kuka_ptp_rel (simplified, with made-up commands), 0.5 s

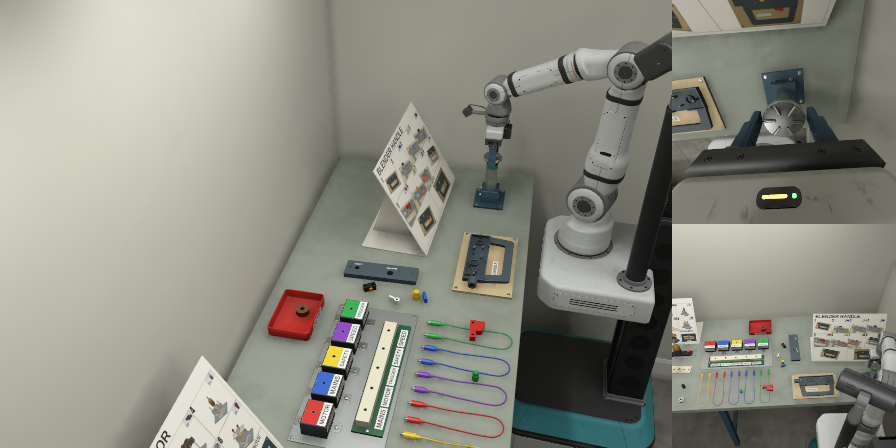R joints 20 -10 130 0 61 160, 348 -103 153, 0 0 -100, 0 -100 0, 64. Torso joints 415. Base. Camera 202 1760 1269, 27 -76 -59, -95 -30 -5

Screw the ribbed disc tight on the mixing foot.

PTP_REL {A1 -0.06, A2 -0.21, A3 0.25, A4 -0.10, A5 -0.45, A6 -51.04}
GRIP(63.9)
